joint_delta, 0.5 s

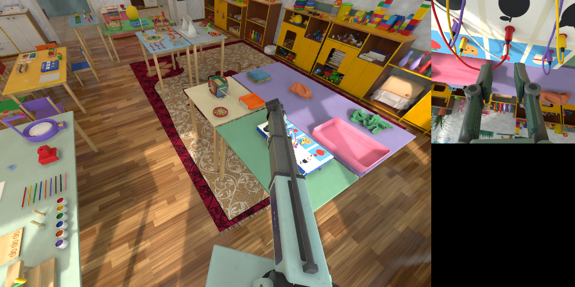R joints -4 84 179 176 -31 -68 51, 932 -53 178, 32 -46 -83, 66 73 -15, 28. Torso joints 696. Base. Camera 31 187 944, 64 15 -75, 22 -98 0

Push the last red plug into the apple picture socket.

R509517481481584371250500 B500500500
